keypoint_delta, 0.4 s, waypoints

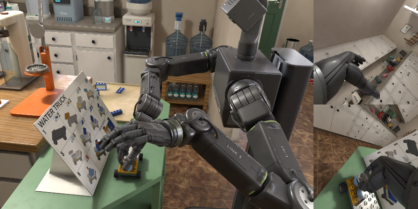R -75 614 731, 1 100 0, -82 1 -57, 16, tips 12 19 104, 13 59 105, 5 37 57, -8 34 51, -18 34 46. L -68 353 435, -69 50 -52, 40 87 30, 81, tips 13 10 103, 18 -89 104, 3 -90 105, -11 -90 102, -24 -88 86. Base. Camera 690, 2 47 88, 100 -4 0

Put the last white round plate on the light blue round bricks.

R502503500487500492512499509t500504499i500496499m500500500r500500500l500500500 L500500500t500500500i500500500m500500500r500500500 B500500500
